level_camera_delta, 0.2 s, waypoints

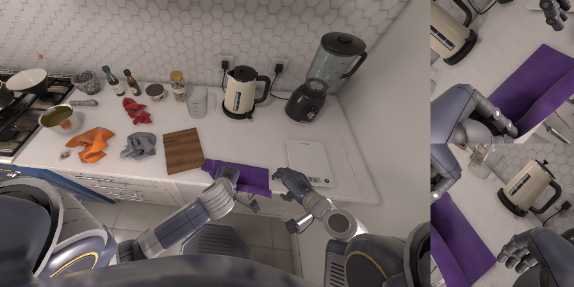R 234 586 189, -7 97 25, -27 -26 93, 50, tips 15 14 124, 21 79 125, 4 79 125, -13 80 121, -28 81 110. L 57 619 206, 0 100 2, -35 2 -94, 0, tips 14 -41 125, 26 -48 125, 4 -47 125, -10 -43 56, -22 -42 51. Base. Head 6 57. Camera 1095, 0 84 54, 100 0 0

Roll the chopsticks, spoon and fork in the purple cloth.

R499500500501500500501t500500500i500500500m500500500r500500500l500500500 L499499493504502498500t503480492i496509497m501509495r500500500l500500500 B500500500
